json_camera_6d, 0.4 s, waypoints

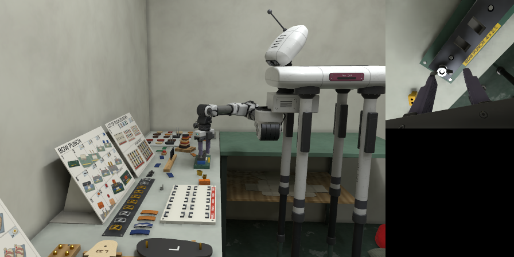R 61 126 1677, 0 98 18, 70 -13 70, 45. Base. Camera 516, -1 -98 -18
{"arm": {"position": [0.061, 0.126, 1.677], "rotation": [-0.715, -0.128, 0.688, 0.699, -0.133, 0.702], "gripper": 0.045}, "base": [0.000, 0.000, 0.000]}

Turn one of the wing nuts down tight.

{"arm": {"position": [0.051, 0.121, 1.708], "rotation": [-0.715, -0.129, 0.687, 0.699, -0.129, 0.703], "gripper": 0.045}, "base": [0.000, 0.000, 0.000]}
